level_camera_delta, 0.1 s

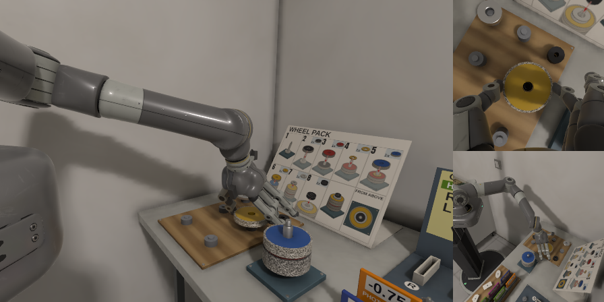R 72 325 669, 23 90 36, 87 -2 -49, 92, tips 0 -60 176, 30 112 167, 0 55 178, -30 110 169. Base. Camera 374, 0 21 98, 100 -1 0

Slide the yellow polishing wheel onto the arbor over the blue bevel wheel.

R503457488500504500485t500532496i500492505m500454490r500498501
